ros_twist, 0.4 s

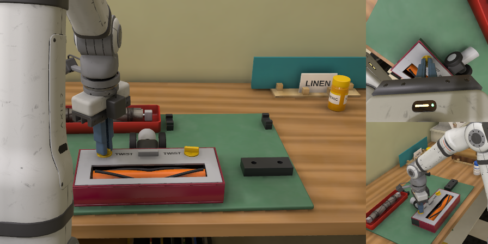R 471 101 74, 1 -1 -100, 96 -28 1, 5. Base. Camera -309 -279 587, 85 24 -47, 29 -96 3

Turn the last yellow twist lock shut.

twist: {linear: {x: 0.000, y: 0.000, z: -0.001}, angular: {x: 0.01, y: 0.00, z: -2.01}}
gripper: {position: 0.000}
cmd_vel: {linear: {x: 0.000, y: 0.000}, angular: {z: 0.000}}
